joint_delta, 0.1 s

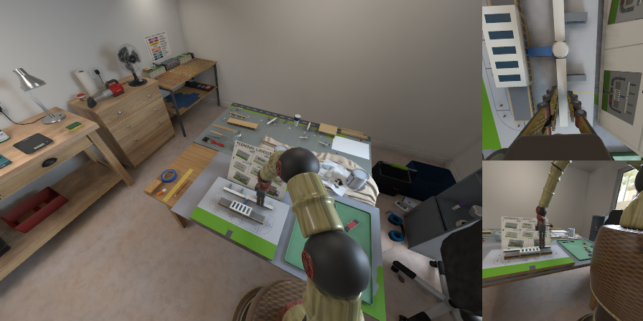R joints -13 35 40 76 0 29 -57, 612 139 70, 0 0 -100, 94 -33 0, 19. Torso joints 265. Base. Camera 59 203 1048, 67 8 -74, 12 -99 0

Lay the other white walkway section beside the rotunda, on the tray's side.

R499504501497500498501491 B500500500
